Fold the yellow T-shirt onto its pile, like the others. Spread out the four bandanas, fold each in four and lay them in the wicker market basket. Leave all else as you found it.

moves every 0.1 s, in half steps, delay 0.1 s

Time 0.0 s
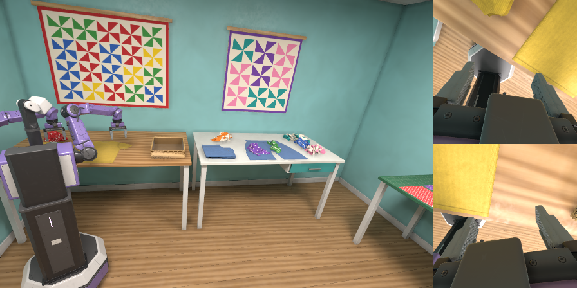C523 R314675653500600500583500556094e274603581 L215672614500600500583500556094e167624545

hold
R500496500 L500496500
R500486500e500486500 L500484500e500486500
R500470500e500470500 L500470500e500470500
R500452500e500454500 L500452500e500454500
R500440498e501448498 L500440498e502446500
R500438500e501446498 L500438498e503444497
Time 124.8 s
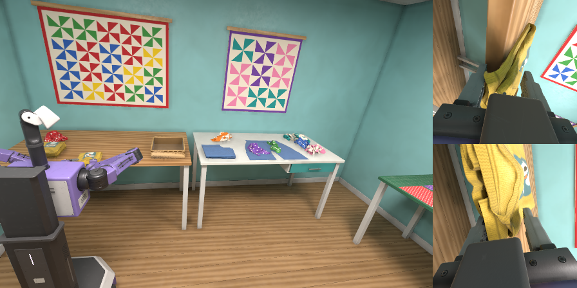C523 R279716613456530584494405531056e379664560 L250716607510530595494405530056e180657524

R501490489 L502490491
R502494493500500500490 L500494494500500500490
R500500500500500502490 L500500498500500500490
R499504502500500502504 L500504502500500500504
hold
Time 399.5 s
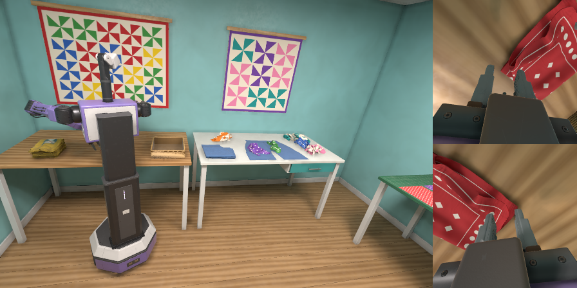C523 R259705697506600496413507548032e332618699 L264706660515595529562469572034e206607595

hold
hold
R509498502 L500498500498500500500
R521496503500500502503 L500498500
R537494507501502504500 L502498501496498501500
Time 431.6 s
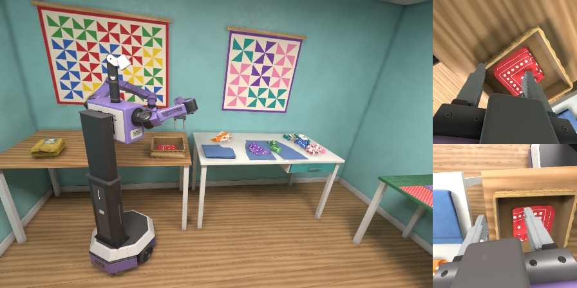C523 R438647664507599486407502464060e463580594 L368647695488599510562499579060e293571693

R531466498495458497500 L500468502505528503500
R529468501496460493500 L500470502507528502500
R521478501498472492500 L500480502507520502500
hold
hold
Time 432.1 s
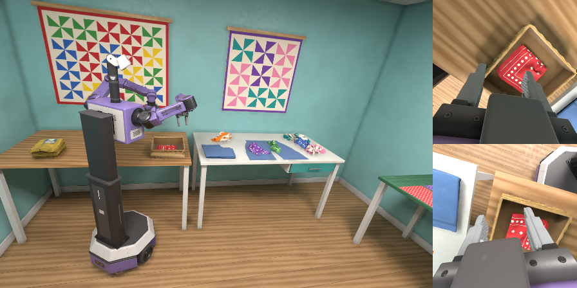C523 R444640664515598486421503439060e462575593 L367640696488598516576498565060e293566690

L500500500500502500500
L500500500
hold
R502498500500498500503 L500498500500500500503
R510490499499486496500 L500488502504510499500
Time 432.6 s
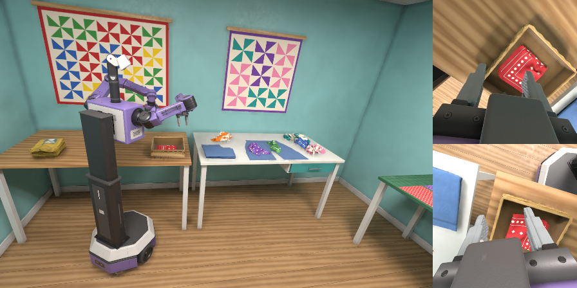C523 R445640664515598486421503439060e462575593 L368640696488598517576498565060e293566690

R523480500498472492500 L501478504508522500504
R529472501497462488500 L503472503511530501500
R532468502497458486503 L502468501511532503506
R530468503497458486500 L502470501511532503500
R530468503498458486500 L503468505513532501503
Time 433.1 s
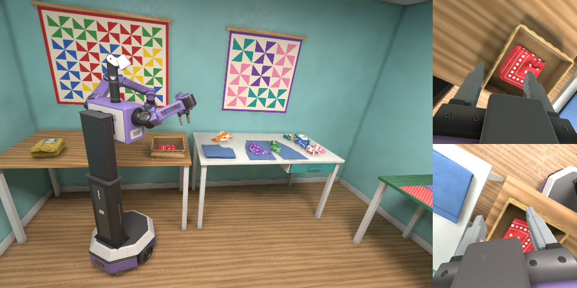C523 R450635665524596489438507422066e461572591 L368635696491597524586495550066e292563688

R530468505498458486500 L503470505513532501500
R530468505498458486503 L505470505511532501500
R530470505497458486500 L505470505511532501500
R530470503497458488500 L508470506511532501503
R530470505497458488500e502500477 L507470504513532501500
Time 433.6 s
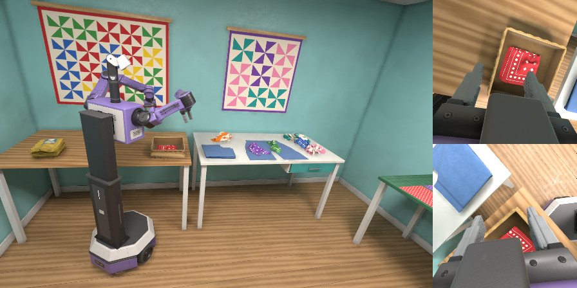C523 R456629666536593498467511406069e459569587 L369629698497594534596493527070e289559685

R528470505497458488503 L507472504513532503500
R528472505498458486500 L508470506513532503500
R526472506498458486500 L508472506511532501503
R526472506498458486500 L508472506511532501500
R525472508497458486504 L510472506511532501500
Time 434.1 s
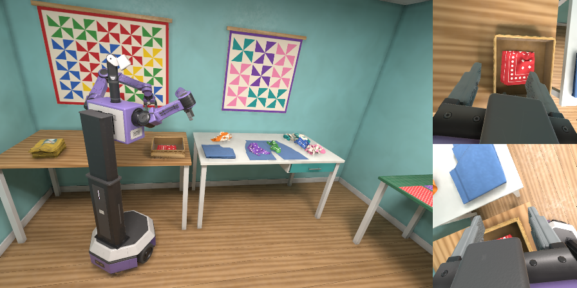C523 R463622667544589509500510401072e460569581 L371622699506590543600493502073e286556683

R525472508497458486500 L510472508513532501500
R525474508497458486500e510520473 L512472507513532501503
R524474506499458488500e514532474 L512474507513532501500
R524472506499458488503e518542475 L512474505511532503500
R525474508499458488500e516542475 L512474507511532503500
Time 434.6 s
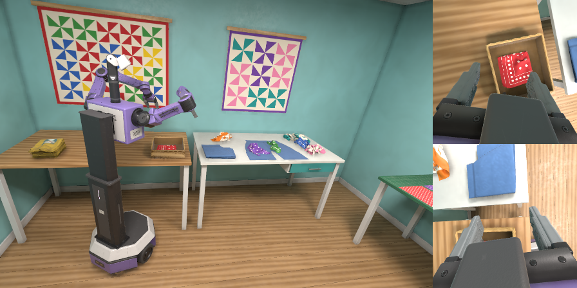C523 R469615669548585524536506407079e462574574 L374616700517586548596495474076e282555682

R523476509497460486500e515540480 L512474507511532501503
R518478508497464488500 L510478508511528501500
R516480506498470490500 L508482508508524500500
R512486505500476492500 L508486506506518500500
R509490504500482494500 L505490503504514501500
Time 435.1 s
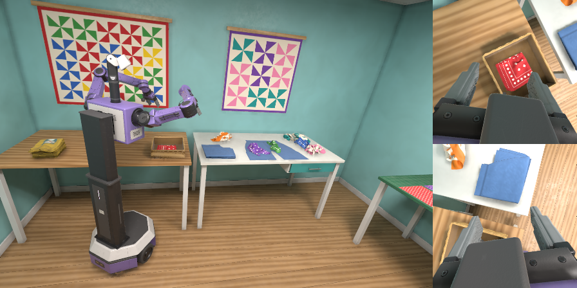C523 R473611670546581535559501419079e464581570 L376611702526583550589499454079e279555682

L502494501
R502496501 L500498500502504500500
L500500500
R498498500500500500500
hold
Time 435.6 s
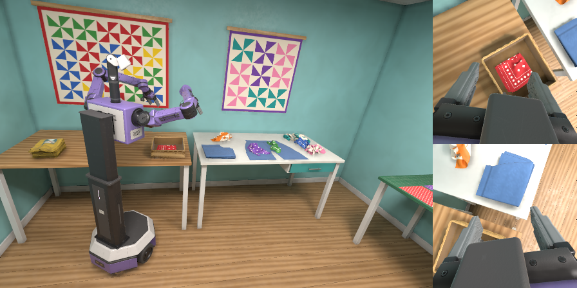C523 R474610670546581537563500422079e465581569 L376610702528582550587500451079e278555682

L500500500 B500500499
B499500495
B496500488
B493500478
R501500496 L501498496 B490500468
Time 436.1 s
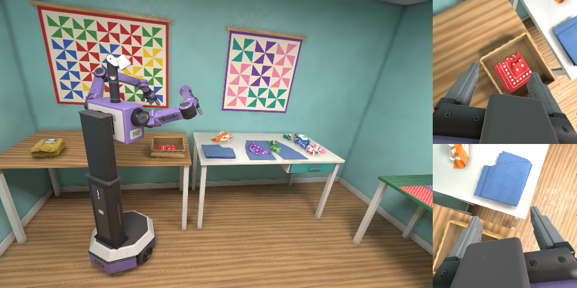C523 R475610665547581536560500420079e463581564 L379611700530582549586500449079e280555682

B488500459
R502500493 B486501451
B484501444
B481501438
L500500498 B479501432
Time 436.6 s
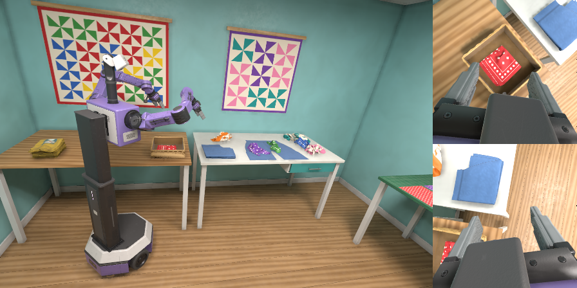C523 R483610636552581528547500412079e456582541 L393610685537582544577500436079e291555683

R497498497 B477502426
L499498496 B476502421
R499498496 B475502419
B475502417
B474502414
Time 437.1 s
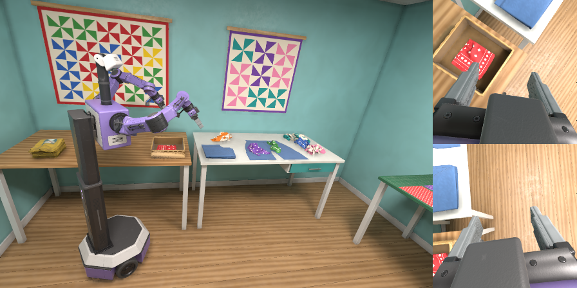C523 R483610576558581511518500402079e426582492 L413610651548582531554500416079e316555680

B474502413
B474502414
B475502416
B475502419
B476502422
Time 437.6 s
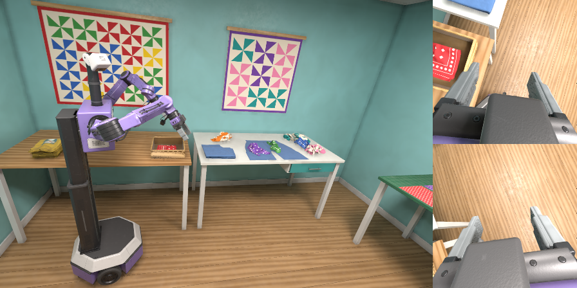C523 R465610520559581493488500401079e385582457 L421610613556582515526500403079e337555670

B478502427
B480502432
B481502439
B483501446
R501500504 B486501454
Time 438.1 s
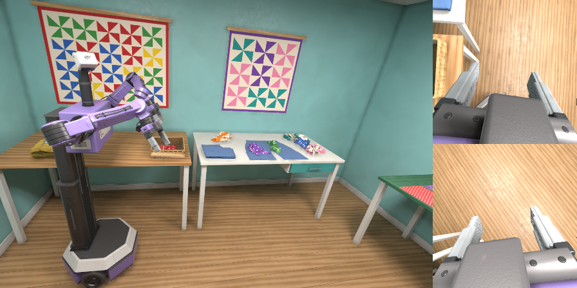C523 R442610485556581480466500406079e353582442 L419610585557582502504500400079e349555660

L501500504 B489501462
B491501469
B493501479
R503500503 L501500504 B496501488
L499500504 B500501496
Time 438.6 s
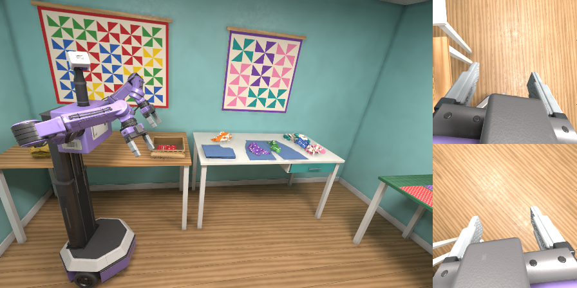C523 R427610469553581474456500410079e332582435 L415610571557582496492500400079e356555652

B503501499
B507501500
B511501500
B515501499
B518501498
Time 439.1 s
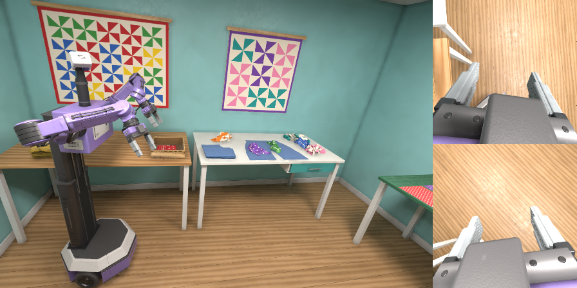C523 R430610470553580474456500410079e334581435 L418610572557582496493500400079e358555652

B522501498
B526500499
B530500499
B534500499
B537500499
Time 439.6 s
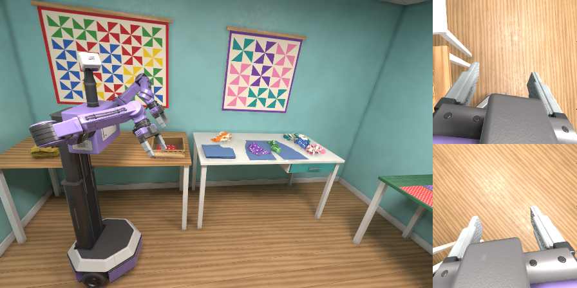C523 R444610472554580474457500410079e347581436 L431610573557582496494500400079e369555653

B540500499
B543500500
B547500501
R502500501 B550500501
B553500502
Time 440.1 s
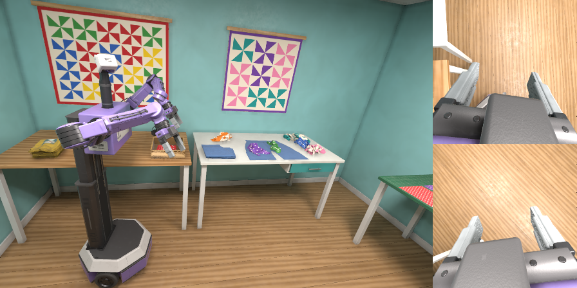C523 R467610474554580475458500409079e370581437 L453610576558582497495500400079e389555655

B556500502
B559500503
B561500503
B564500504
B566499504
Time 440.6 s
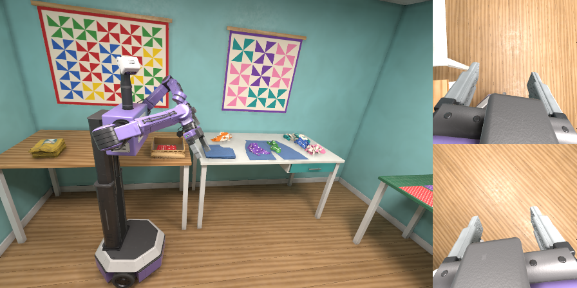C523 R502610479554581476460500409079e408581440 L486610580557582498497500400079e423555658

B568499505
B570500507
B572500509
B574500507
B575500506
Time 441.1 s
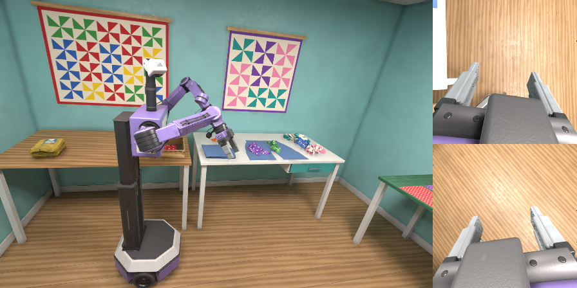C523 R537610483555581477461500408079e439581443 L519610584557582499498500400079e450555661

B577500508
B578500508
B579500508
B579500508
B580500508
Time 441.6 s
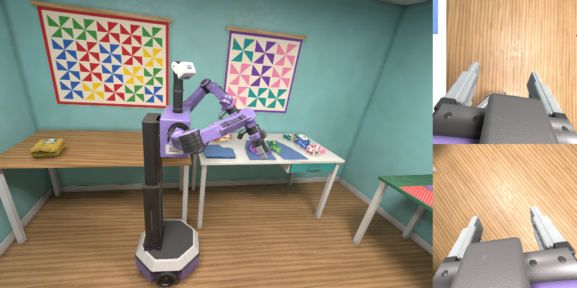C523 R579610490555581478463500407079e482581448 L558610591557582500501500400079e488555666

B580500508
L500500500 B580501509
B580501509
B581500507
B580500505
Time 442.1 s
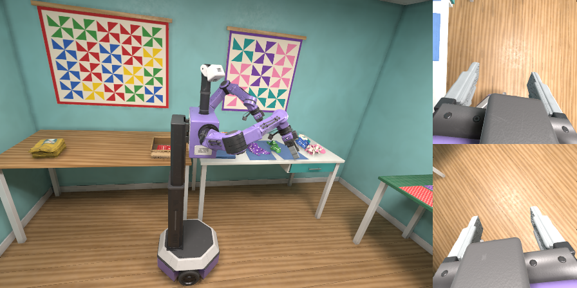C523 R626610500556581480466500406079e535581455 L603610600557582502504500400079e534555673

B579500507
B578501509
B578501508
B577501507
B575500505
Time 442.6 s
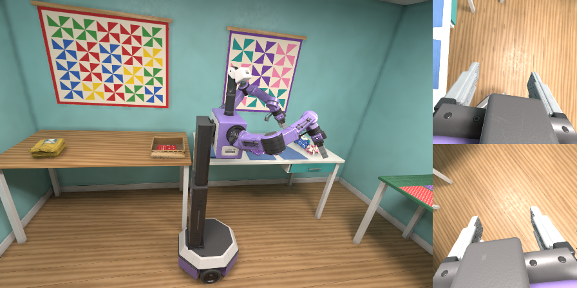C523 R665610509556581482469500405079e570581461 L639610608557582504506500400079e564555679

B573500506
B572500507
B570501508
B568501507
B566500506
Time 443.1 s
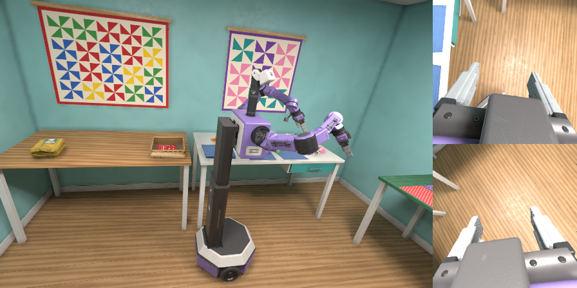C523 R703610519557581483471500404079e610581469 L675610617557582505509500400079e599555687

B564500504
B561500505
B558500506
B556500505
B553500506
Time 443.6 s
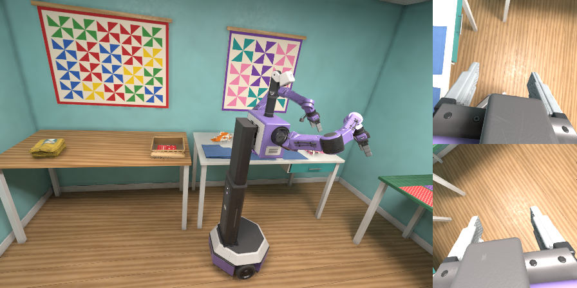C523 R736610528557581484472500404079e644581476 L706610625557582506510500401079e629555694

B550500505
B546500505
B543500504
B540500504
B537500503
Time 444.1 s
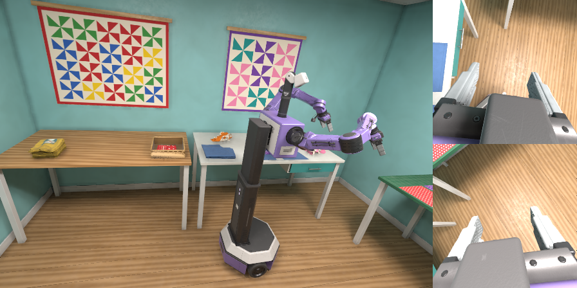C523 R761610535557581485474500403079e671581482 L729610633557582507512500401079e652555700

B533500504
B529500503
B526500503
B522500502
B518500502
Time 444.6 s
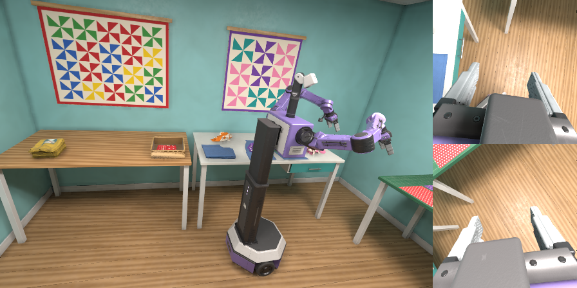C523 R777610540557581485475500403079e689581487 L744610637557582507513500401079e668555704

B514500501
B511500501
B507500500
hold
hold
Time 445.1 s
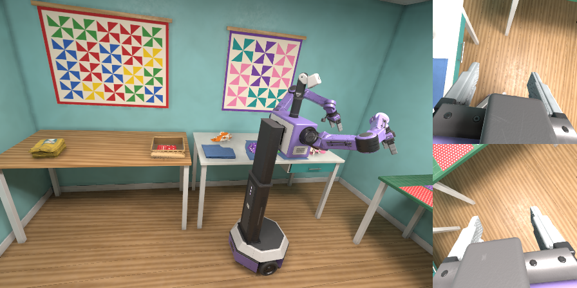C523 R783610543557581486476500403079e696581489 L750610639557582508514500401079e674555706

hold
hold
hold
hold
B501500500
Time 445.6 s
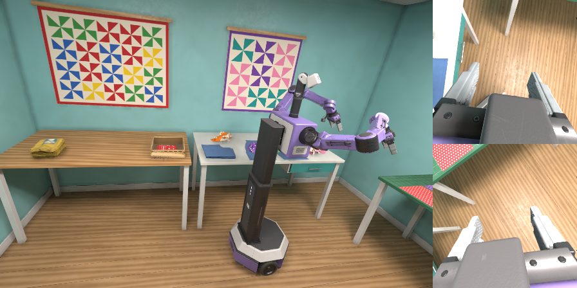C523 R783610542557581486475500403079e696581489 L750610639557582508513500401079e674555706

B510500500
B524500500
B535500501
B536500501
B527500501
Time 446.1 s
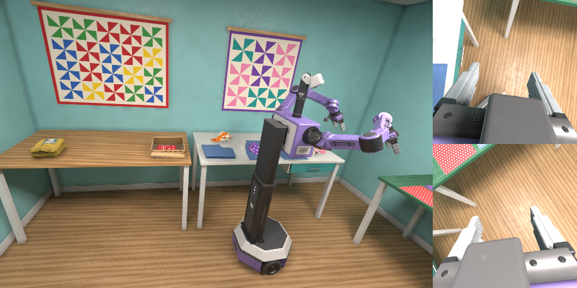C523 R794610545558581486476500403079e708581491 L761610642557582508513500401079e686555708

B512500502
B503500505
B501500512
B504500519
B506500527
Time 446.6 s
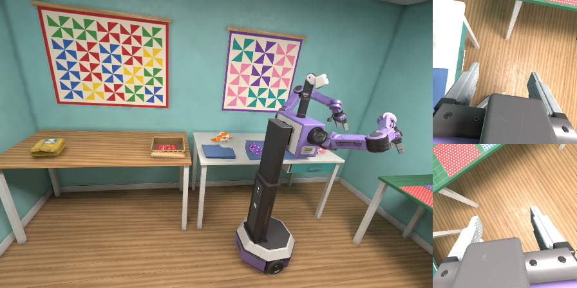C523 R798609550559580488478501402079e715581494 L762609645557581510516500401079e686555710

R518510508 B509500534
R514506507 L514506507 B511500542
B513501549
B514501554
R492496502 B515501559
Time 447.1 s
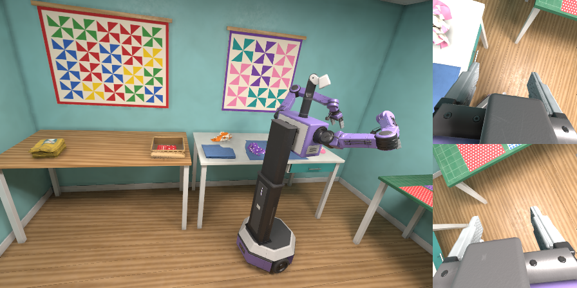C523 R812610573559581495492500400079e732581504 L763610663555582517530500405079e679555716

R501500504 L499502502 B516501564
B518501570
L503502503 B519501574
R499500504 B520502578
B521502582
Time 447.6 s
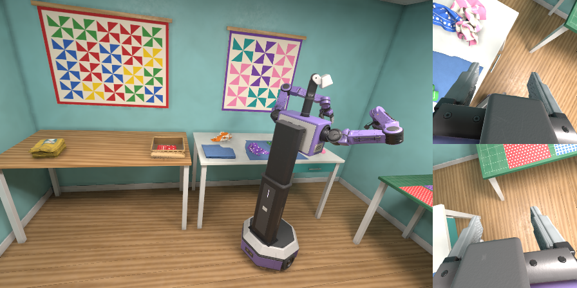C523 R825610622558581511519500402079e769581537 L753610696548582531554500416079e656555724

B522502584
B522502585
B522502588
L498500500 B522502588
B523502588
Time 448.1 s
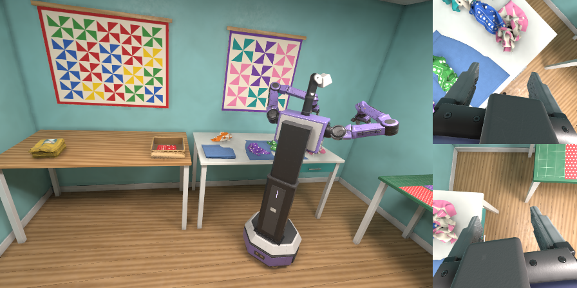C523 R822610681552581529548500412079e795581582 L732610728536582544578500437079e631555725

B523502588
B522502587
B521502585
B521502583
B521502580
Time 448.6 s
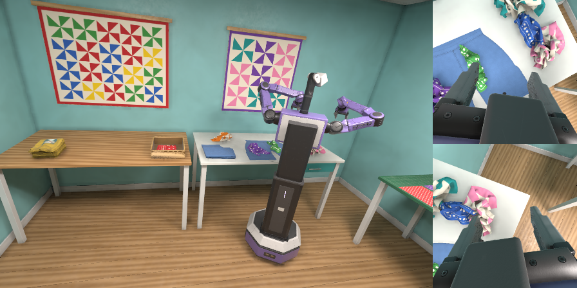C523 R802610735540581543573500432079e807581633 L701610753521582553593500464079e606555719

B520502577
L500500500 B519502572
B517502568
B516502562
R501498496 B515502557
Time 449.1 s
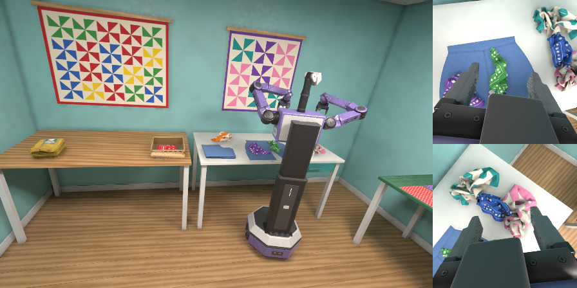C523 R773610774528581552588500453079e804581677 L671610765507582557599500489079e588555708

B513501551
B511501545
B510501539
R503498497 B508501533
L502500500 B506501525
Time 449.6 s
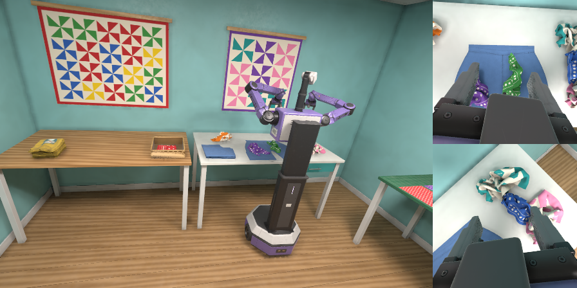C523 R753610792520581556594500466079e799581699 L653610769498582557600500504079e580555700

B504501518
B503501511
R503500497 L504498499
hold
hold
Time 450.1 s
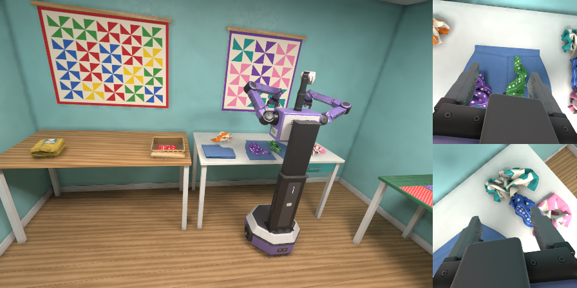C523 R747610797518581557595500470079e795581708 L648610769496582557600500508079e578555697

hold
hold
hold
R488508495496498501500 L495508495496500499500 B500500500
R475516490492494500500 L489516488494498500500
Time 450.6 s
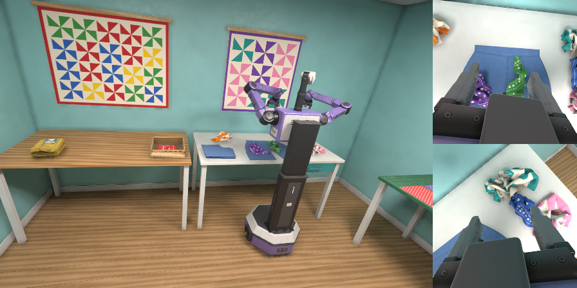C523 R746610797517581556596500470079e795581707 L648610769496582557600500508079e578555697

R456526482488490501500 L480526478487498499500
R441534478484488500500 L472536472485498498497
R424546470478484502500 L464546464479496497500
R411554465473480501497 L460556456474496496500
R402560463471478501500 L458560455472494497500
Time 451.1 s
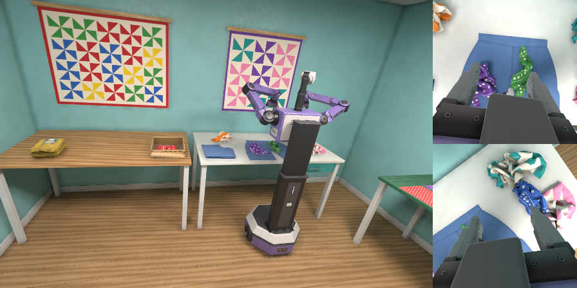C523 R733619791512588546598497480077e791577712 L642619763496589546599499510076e572559696

R401562461470478504497 L457562453472494495500
R401562461470478504500 L455562452472494497500
R401562459470476504500 L455560452470496497496
R401560459470476504500 L455560452470496497500
R401560459470476504497 L457560451470496495500
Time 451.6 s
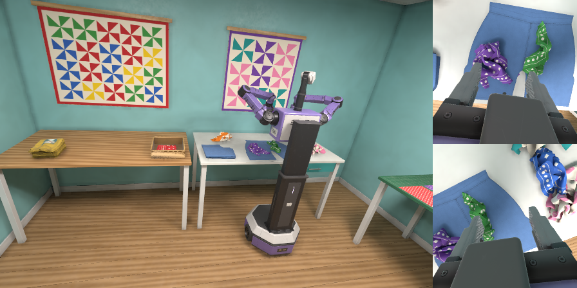C523 R711632783505596527600496498074e780572724 L632632752497597526599499514072e564565694

R401560461470478504500 L457560451472494495500
R403560461469478502500 L457558453472494497500
R413552464472480503500 L462552456475496498500
R426544469476482502500 L468546463477496498497
R445534477482486502500 L476534471483498498500
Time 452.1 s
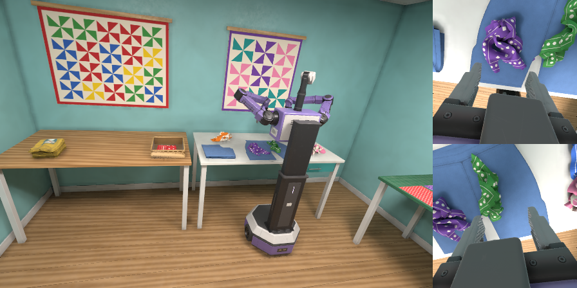C523 R693644775501600507599498513071e767572734 L624644743499600507598499518072e558571692

R461524483488490503500 L482524478487498499500
R477514489
L497506495
hold
R500500500500500500500 L500500500
